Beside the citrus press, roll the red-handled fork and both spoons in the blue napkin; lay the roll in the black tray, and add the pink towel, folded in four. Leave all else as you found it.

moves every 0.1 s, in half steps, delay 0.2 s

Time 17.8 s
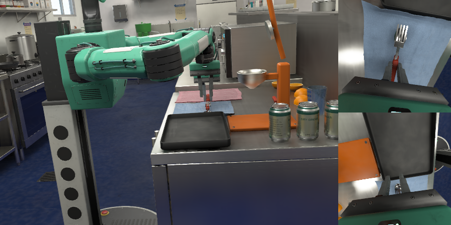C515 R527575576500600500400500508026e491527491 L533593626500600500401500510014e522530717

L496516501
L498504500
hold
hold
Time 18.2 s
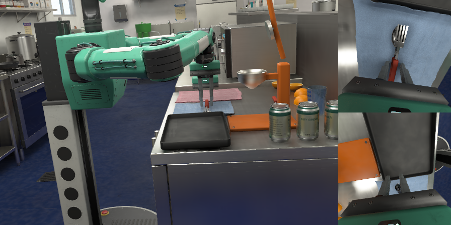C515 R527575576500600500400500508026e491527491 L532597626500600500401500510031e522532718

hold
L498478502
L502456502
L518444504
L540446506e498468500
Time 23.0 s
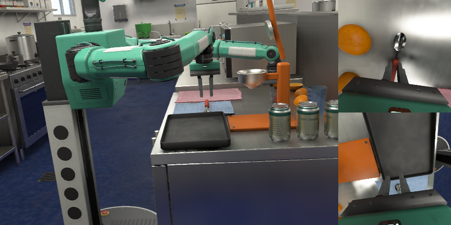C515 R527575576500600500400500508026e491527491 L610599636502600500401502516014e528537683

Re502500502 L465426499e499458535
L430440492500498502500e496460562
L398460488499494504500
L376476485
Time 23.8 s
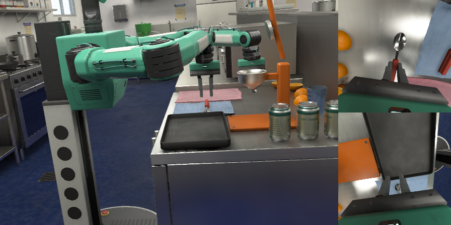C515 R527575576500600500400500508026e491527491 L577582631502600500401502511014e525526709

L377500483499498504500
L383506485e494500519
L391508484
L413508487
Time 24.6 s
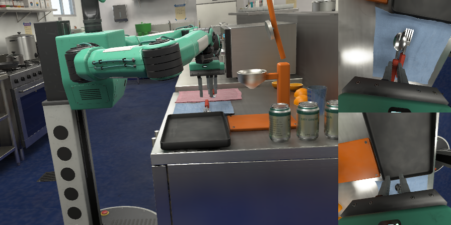C515 R527575576500600500400500508026e491527491 L538584626501600500400501509014e522526717

hold
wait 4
L500500500
hold
hold
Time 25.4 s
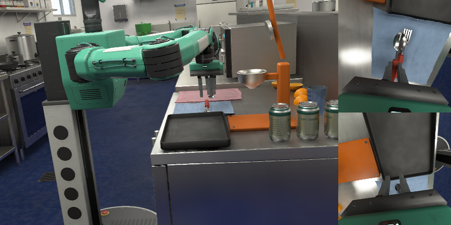C515 R527575576500600500400500508026e491527491 L538584626500600500400500509014e522526717

hold
L483508503
L469520504
L467530504500502500500
L475532503
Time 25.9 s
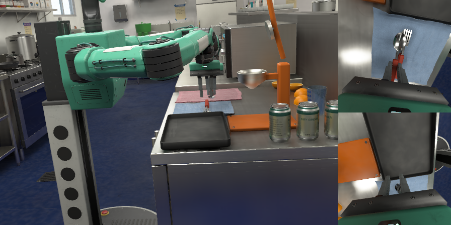C515 R527575576500600500400500508026e491527491 L536586626500600500400500509014e522527718

L487532502
L496528501500500500517e501508496
L498516502e503504496
Re502506500
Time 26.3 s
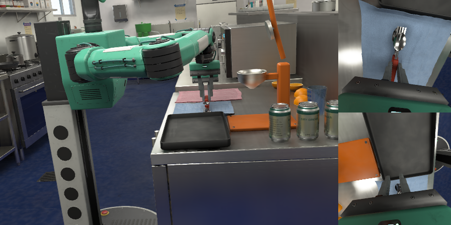C515 R527575576500600500400500508026e491527491 L532593626500600500400500510015e522530718

hold
hold
hold
L498498500
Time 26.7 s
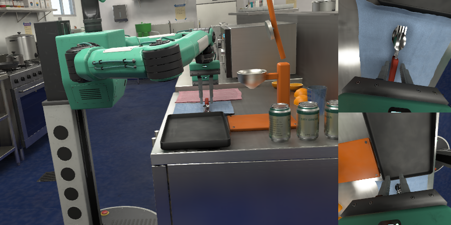C515 R527575576500600500400500508026e491528491 L532594626500600500400500510031e522531718

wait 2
R506504520 L498476502
R518510540 L501456504
R532518566 L520452520
R543524580 L543462539500500500496
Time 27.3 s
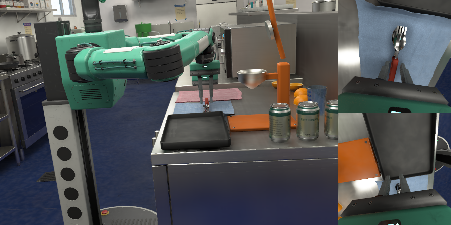C515 R528576577500600500400500508026e492528492 L532592626500600500400500510031e522530718

R556532578 L564478560e484490538
R567538564500502498500 L578496569500498500500e481496543
R573544543 L586516560
R575546525 L584528541
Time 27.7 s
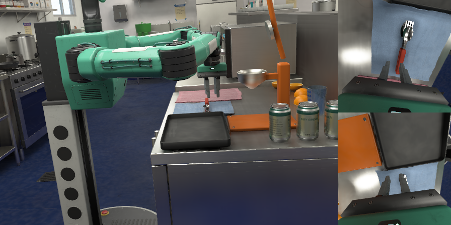C515 R539582593499600500400499508026e505531510 L543585635500600500400500510027e519526726

R563534511 L566528517
R544524503 L544528503
R522510500 L521516496
hold
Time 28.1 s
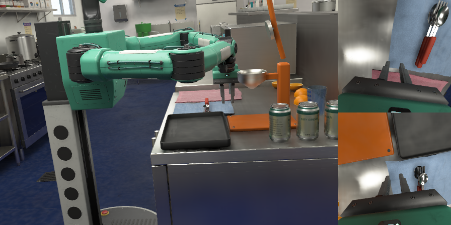C515 R552590598499600500400499509026e509535517 L557590643499600500400499509027e519529727

hold
hold
hold
hold
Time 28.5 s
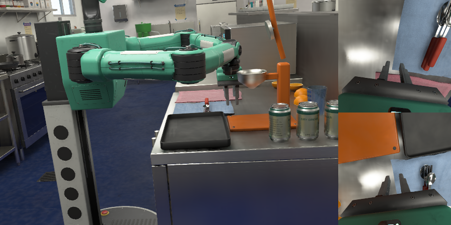C515 R555591599500600500400500509026e510536518 L560592642500600500400500509027e519531725

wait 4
R494516501 L494512499
R490532500 L490526498
R488540500 L490534500
R490536500e501512504 L492532500
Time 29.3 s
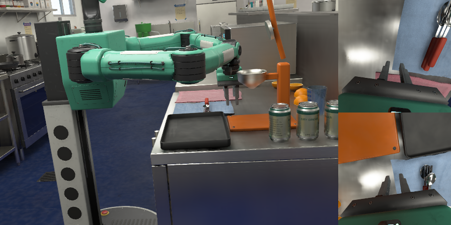C515 R554594599500600500400500509026e509537518 L560594642500600500400500509027e519532725

R492532500 L492528498
R494524501 L494522499
R496514499 L496512499
hold
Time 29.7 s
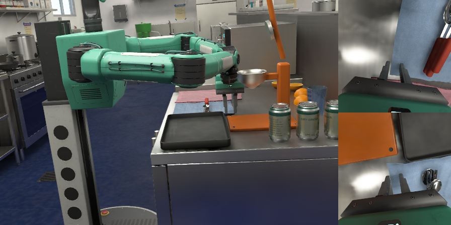C515 R553601599500600500400500509026e509539518 L559600642500600500400500509027e519535726

hold
R496508499500500500490 L498504502500500500472
R494506499500500500490 L496504501
R494506499500500500490
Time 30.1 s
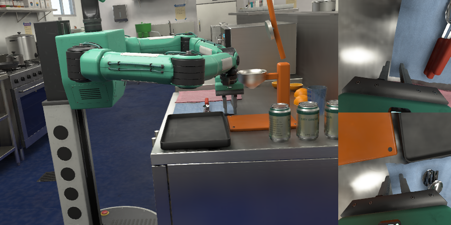C515 R553601599500600500400500509026e509540518 L558601642500600500400500509027e519535725

R498506500498500500492
R498506498498500500493 L498504500
hold
R500506498500500500495
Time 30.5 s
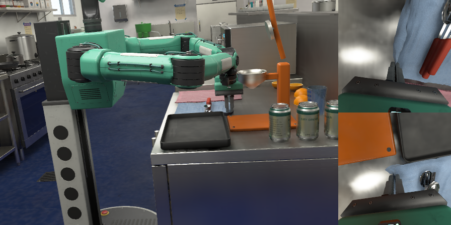C515 R552601599500600500400500509005e509540518 L558601642500600500400500509001e519535726

R500504498 L498502500
R500496498 L500494500
R500488498 L500486500
R502480498 L500480500
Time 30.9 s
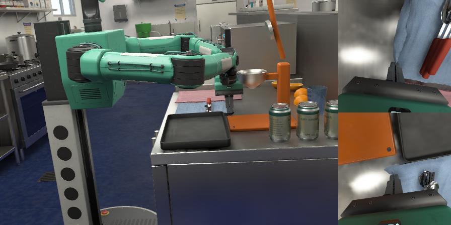C515 R552601599500600500400500509001e509540518 L558601642500600500400500509001e519535726

R500478500 L498478500
R498486500
R498494500 L500492500
L500498500
